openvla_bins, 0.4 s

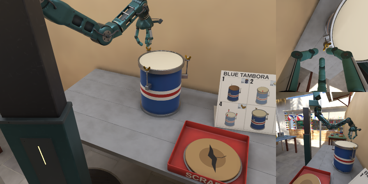R 42 -286 1305, 4 83 56, -37 53 -77, 26, tips 0 -21 153, 20 11 153, -18 10 152. Base. Camera 831, -4 -83 -55

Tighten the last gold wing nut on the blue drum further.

130 128 126 128 128 128 45 128 128 128 127 128 127 128 128 128 128 128 128
